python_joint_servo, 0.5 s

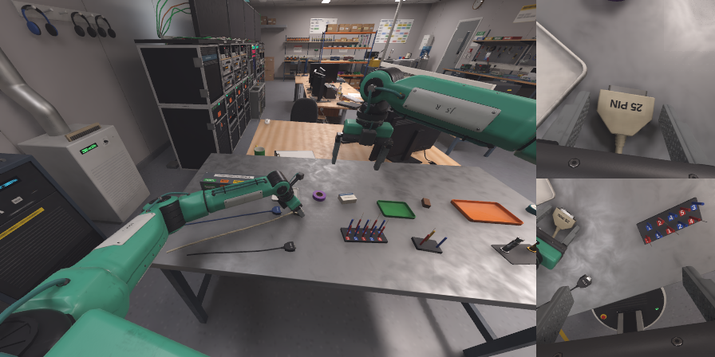R joints 109 24 -93 79 -74 97 -124, 654 -100 320, 0 0 -100, 0 -100 0, 110. L joints 63 28 -72 85 63 -62 6, 706 55 22, 33 -37 -87, -75 -67 0, 70. Torso joints 651. Camera 141 24 607, 77 22 -60, 28 -96 0
right.servo_j([1.895, 0.411, -1.632, 1.375, -1.294, 1.695, -2.168])
right.gripper.move(0.110)
left.servo_j([1.092, 0.481, -1.255, 1.486, 1.092, -1.083, 0.097])
left.gripper.move(0.070)
torso.move(0.651)

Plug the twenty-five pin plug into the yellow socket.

left.servo_j([1.086, 0.473, -1.259, 1.471, 1.082, -1.071, 0.091])
left.gripper.move(0.030)
